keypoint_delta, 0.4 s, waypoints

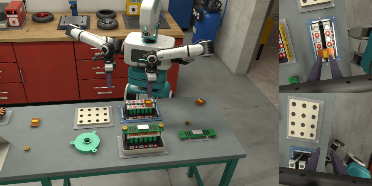R -161 936 1398, 0 100 0, -15 0 99, 38. L 98 937 1304, -1 100 0, -14 0 99, 26. Base. Camera 1094, 2 58 81, 100 -4 0

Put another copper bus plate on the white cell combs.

R500500500500500500500500500 L500500500499501500499501500 B500500506
